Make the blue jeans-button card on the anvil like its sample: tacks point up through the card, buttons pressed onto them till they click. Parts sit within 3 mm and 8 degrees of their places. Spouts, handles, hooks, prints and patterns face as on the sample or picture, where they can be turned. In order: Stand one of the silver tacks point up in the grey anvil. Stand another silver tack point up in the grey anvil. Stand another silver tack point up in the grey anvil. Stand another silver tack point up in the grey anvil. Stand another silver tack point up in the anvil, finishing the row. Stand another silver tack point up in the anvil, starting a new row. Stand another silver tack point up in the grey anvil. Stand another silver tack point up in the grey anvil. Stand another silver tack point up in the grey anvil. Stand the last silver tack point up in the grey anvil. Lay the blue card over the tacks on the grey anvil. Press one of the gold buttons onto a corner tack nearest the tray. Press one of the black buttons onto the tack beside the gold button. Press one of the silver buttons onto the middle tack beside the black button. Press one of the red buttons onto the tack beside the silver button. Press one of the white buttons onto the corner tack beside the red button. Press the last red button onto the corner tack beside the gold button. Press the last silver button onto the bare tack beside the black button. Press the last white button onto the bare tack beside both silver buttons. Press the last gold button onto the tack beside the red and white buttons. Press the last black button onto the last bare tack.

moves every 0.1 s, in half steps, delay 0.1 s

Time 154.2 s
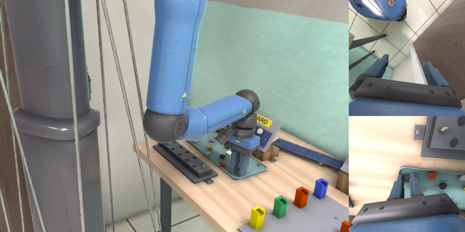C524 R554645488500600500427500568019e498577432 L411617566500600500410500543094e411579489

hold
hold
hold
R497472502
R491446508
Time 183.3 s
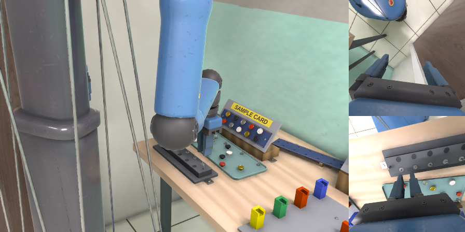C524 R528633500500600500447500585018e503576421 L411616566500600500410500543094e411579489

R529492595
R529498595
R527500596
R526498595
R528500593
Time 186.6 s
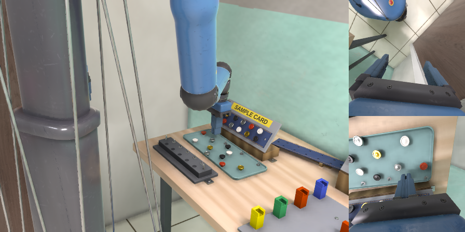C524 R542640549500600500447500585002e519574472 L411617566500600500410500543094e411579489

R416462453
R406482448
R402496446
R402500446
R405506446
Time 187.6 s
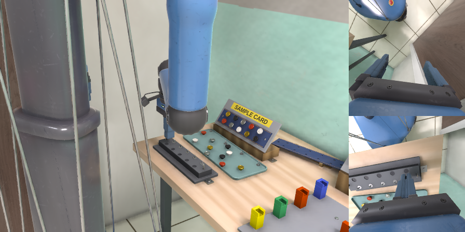C524 R498635525500600500447500585002e511579446 L411617566500600500410500543094e411579489

R499518498
R500514500
R500508500
hold
hold
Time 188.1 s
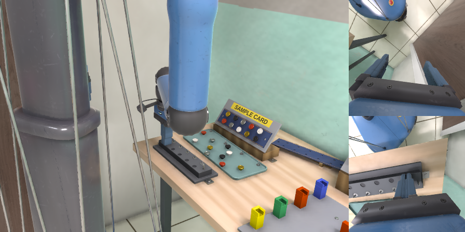C524 R497640524500600500447500585002e511579445 L411617566500600500410500543094e411579489

R500502500500500500511
hold
hold
hold
hold
hold
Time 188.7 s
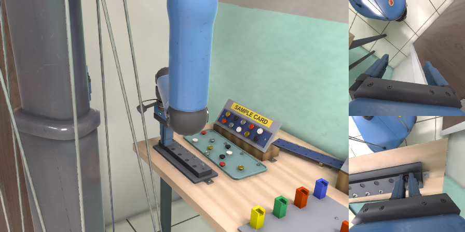C524 R497640524500600500447500585013e511579445 L411617566500600500410500543094e411579489

R506488499
R513466499
R536456497500500500505
R570464494
R593476494
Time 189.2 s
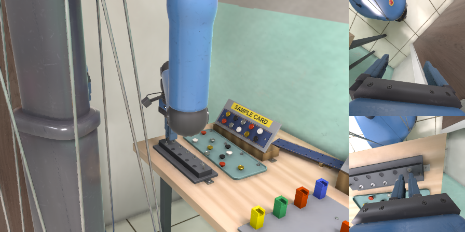C524 R503633524500600500447500585013e511579444 L411617566500600500410500543094e411579489

R602488493
R603498492
R603500492
R603500492
R603500492
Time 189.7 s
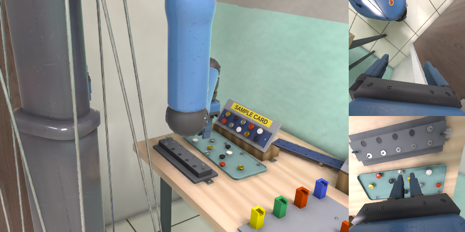C524 R531631522499600500447499585018e511579444 L411617566500600500410500543094e411579489

R602504493
R600510494
R587520495
R565530495
R538532497
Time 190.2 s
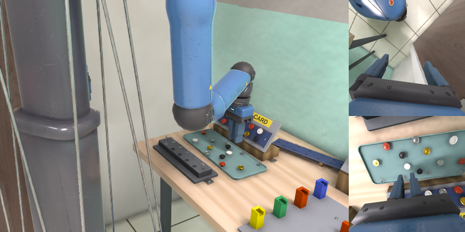C524 R557634520499600500447499585018e515579451 L411617566500600500410500543094e411579489

R516526499
R504518500
hold
hold
hold
hold
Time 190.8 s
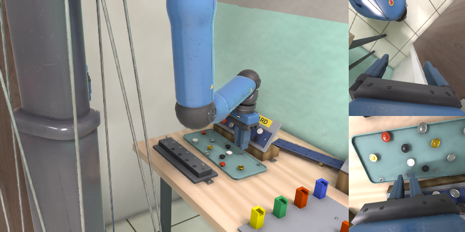C524 R560640520500600500447500585018e516578453 L411617566500600500410500543094e411579489

hold
R499516498
R499532498
R499530498
R500520500
R500510500
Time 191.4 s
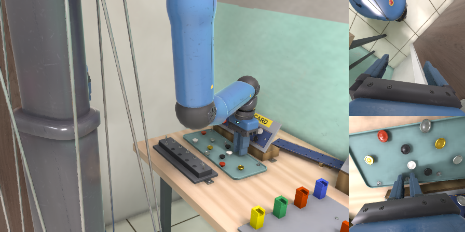C524 R560645519500600500447500585018e516578453 L411617566500600500410500543094e411579489

hold
hold
R500500500500500500481
hold
hold
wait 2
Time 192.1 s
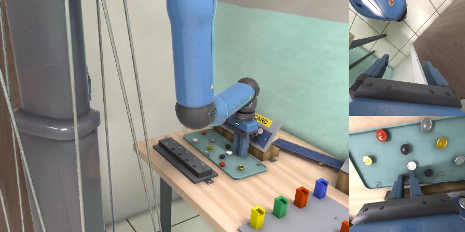C524 R560646519500600500447500585004e516578453 L411617566500600500410500543094e411579489

hold
hold
hold
R497474499
R490448499
R463438497
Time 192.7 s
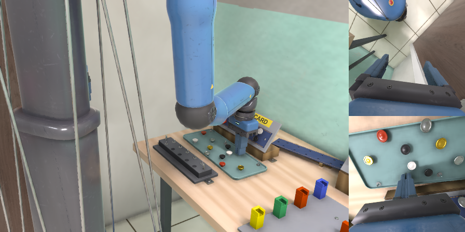C524 R560644520500600500447500585002e516578453 L411617566500600500410500543094e411579489

R433440495
R412460491
R400482492
R396494492
R395498490
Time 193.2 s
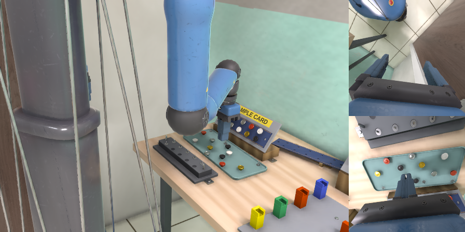C524 R541631518501600500447500585002e511579444 L411617566500600500410500543094e411579489

R395502490
R396502492
R399506493
R405514491
R426524492
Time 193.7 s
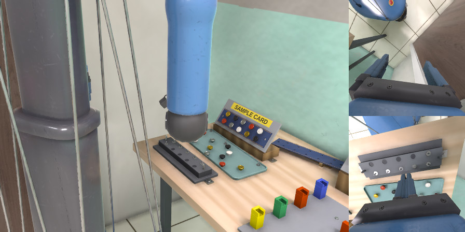C524 R513632515501600500447500585002e511578436 L411617566500600500410500543094e411579489

R450532496
R473530498
R493524500
R500518500
R500512500
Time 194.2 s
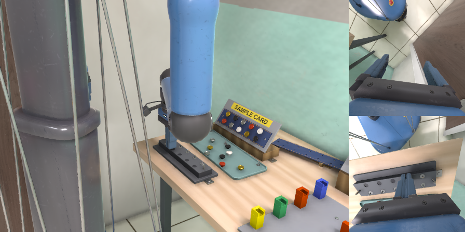C524 R501639514500600500447500585002e512578435 L411617566500600500410500543094e411579489

hold
hold
R500502500500500500511
hold
hold
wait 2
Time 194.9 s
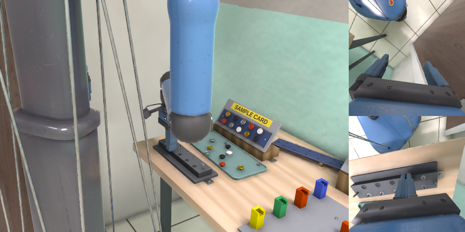C524 R501640514500600500447500585002e512578435 L411617566500600500410500543094e411579489

hold
R502496499
R508478497
R520460497500500500505
R550460493500496500500
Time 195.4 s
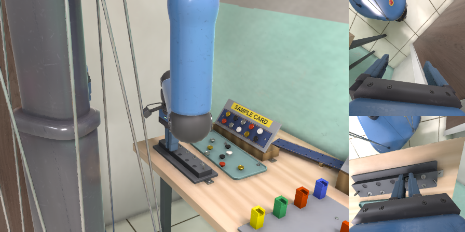C524 R502638514500600500447500585013e512578435 L411617566500600500410500543094e411579489

R580470488500494500500
R594482484500494500500
R598492483499494498500
R599498485499492498500
R600500487499492498500
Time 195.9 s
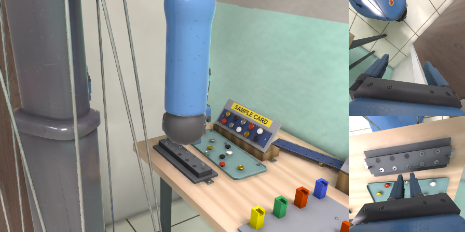C524 R523631511499600500443500582018e509578433 L411617566500600500410500543094e411579489

R602500486501494497500
R601500484501494497500
R601502484499492498500
R599502485499492498500
R598506486499494498500
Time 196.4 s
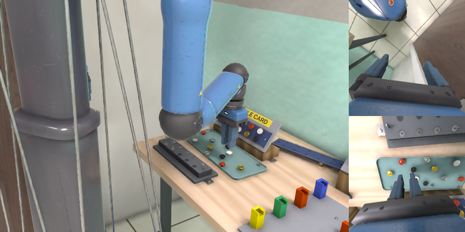C524 R550631507499600500437499578018e507579440 L411617566500600500410500543094e411579489

R591514488499494498500
R572526490499494498500
R548534494
R524530497501498497500
R508520497
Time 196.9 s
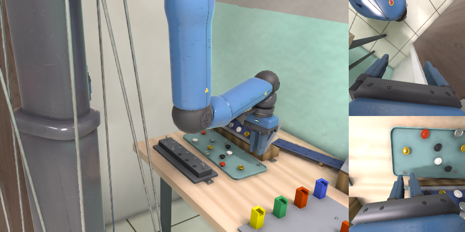C524 R571637504499600500433500575018e514579448 L411617566500600500410500543094e411579489

R502510499
R500504500500500500500
hold
hold
hold
R499514498
